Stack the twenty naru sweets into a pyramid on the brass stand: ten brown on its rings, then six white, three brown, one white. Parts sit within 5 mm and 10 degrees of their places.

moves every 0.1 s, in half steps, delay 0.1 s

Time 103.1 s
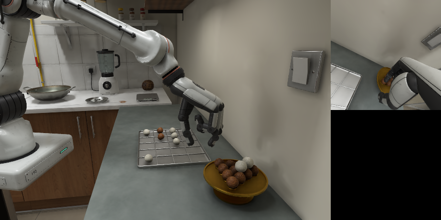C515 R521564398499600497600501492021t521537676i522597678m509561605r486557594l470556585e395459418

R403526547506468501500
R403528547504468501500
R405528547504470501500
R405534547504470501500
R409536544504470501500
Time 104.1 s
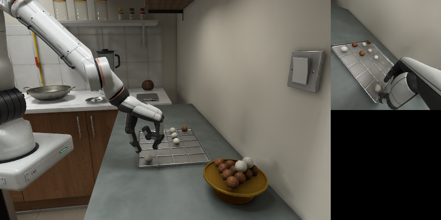C515 R483578417501600499593499536021t521537676i522597678m509561605r486557594l470556585e373453422

R496502501502498502500
hold
hold
hold
hold
R503520506
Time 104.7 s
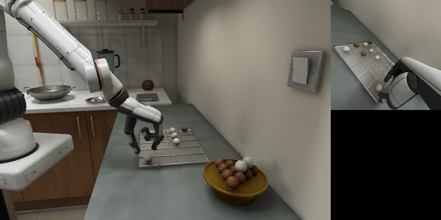C515 R482579417500600500593500537021t521537676i522597678m509561605r486557594l470556585e373453422

R508540513
R508542513
R503530506t500502500i499498500
R500518502t500505500i499496500
R498508502i500496500
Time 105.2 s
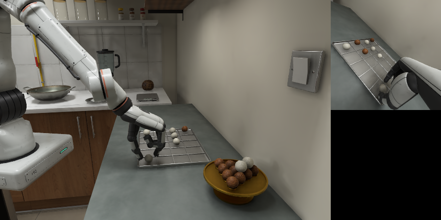C515 R484587420500600500593500537019t521538676i521596678m509561605r486557594l470556585e381454421

R500502502t500504500i500495500
Rt500504500i500495500
Ri500495500
R498498498t500499500i500499500
R498496498t501503499i501496499m500501498r500500499l500500499
